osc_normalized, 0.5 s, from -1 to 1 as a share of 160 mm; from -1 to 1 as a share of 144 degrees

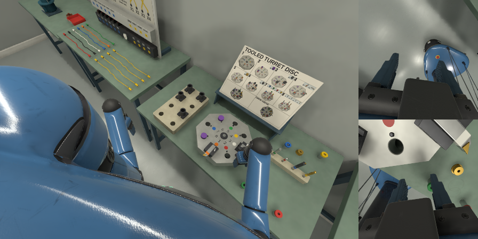R 441 -126 945, 0 1 -100, 53 -85 -1, 47. L 314 487 956, 0 0 -100, 25 -97 0, 74. Base. Head 28 58. Camera 90 33 1742, 46 25 -85, 48 -88 0

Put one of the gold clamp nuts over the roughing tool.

[0.111, -0.694, -0.325, 0.001, 0.000, 0.248, -0.08, 0.000, 0.000, 0.000, 0.000, 0.000, 0.000, -0.58, 0.000, 0.000, 0.000, 0.000, 0.000]
